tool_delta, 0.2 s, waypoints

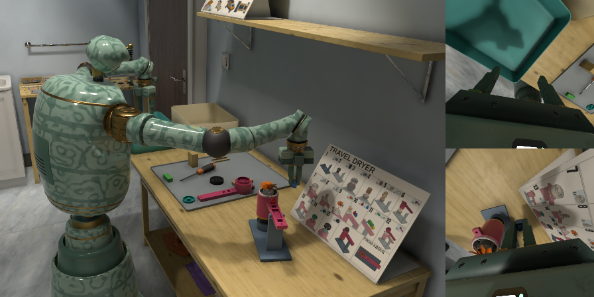R 267 626 1256, 3 100 -2, 100 -3 9, 13. L -358 582 1904, 0 100 0, 76 0 -65, 80. Base. Camera 792, 1 38 93, 100 -3 0

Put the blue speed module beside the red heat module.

R501500500500500500496 L500499500500500500500 B500500483
